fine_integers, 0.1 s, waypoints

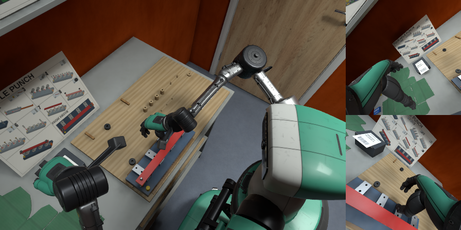R 484 20 983, -1 0 -100, 100 4 -1, 41, tips 15 18 124, 24 75 125, 6 75 126, -10 40 66, -21 40 59. L 491 338 1221, 0 0 -100, -100 0 0, 96, tips 15 12 123, 21 -106 124, 4 -106 125, -13 -107 122, -28 -104 102. Base. Camera 228 393 1813, 25 -50 -83, -83 -55 8
48386,1973,98278,-21717,-22673,87,4140,1467,1848,12406,2391,7476,12543,642,7499,12554,-982,4007,6576,-2129,3956,5901,49074,33828,122139,-22195,22230,-30,9600,1506,1203,12307,2109,-10567,12423,397,-10621,12530,-1254,-10690,12154,-2810,-10439,10221,0,0,0

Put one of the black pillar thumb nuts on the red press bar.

59346,3142,95038,-21171,-23294,41,4231,1479,1858,12408,2394,7467,12542,644,7535,12552,-987,3978,6565,-2158,3881,5936,49109,33876,122114,-22221,22219,10,9600,1506,1203,12307,2109,-10567,12423,397,-10621,12530,-1254,-10690,12154,-2811,-10439,10221,57,66,11
